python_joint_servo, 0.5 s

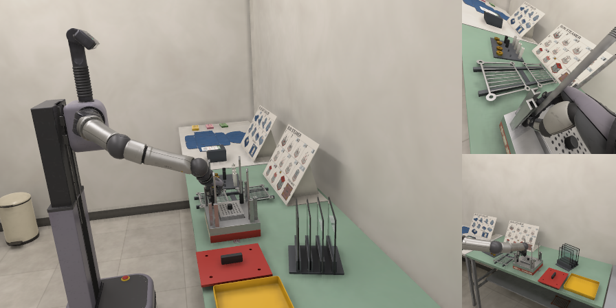R joints 73 62 88 57 -45 -55 -49, 543 -343 889, -16 28 -95, 87 49 0, 9, tips 11 28 104, 20 49 105, 6 50 105, -8 36 47. Torso joints 823. Base. Camera 409 -1777 1503, 15 94 -29, 98 -17 -6
arm.servo_j([1.269, 1.082, 1.531, 0.989, -0.778, -0.958, -0.859])
arm.gripper.move(0.009)
arm.move_thumb(0.011, 0.028, 0.104)
arm.move_index(0.020, 0.049, 0.105)
arm.move_middle(0.006, 0.050, 0.105)
arm.move_ring(-0.008, 0.036, 0.047)
torso.move(0.823)
base.move(0.000, 0.000, 0.000)

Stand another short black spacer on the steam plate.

arm.servo_j([1.249, 1.065, 1.530, 0.963, -0.761, -0.949, -0.884])
arm.gripper.move(0.000)
arm.move_thumb(0.013, 0.039, 0.100)
arm.move_index(0.018, 0.044, 0.104)
arm.move_middle(0.005, 0.044, 0.103)
arm.move_ring(-0.008, 0.036, 0.046)
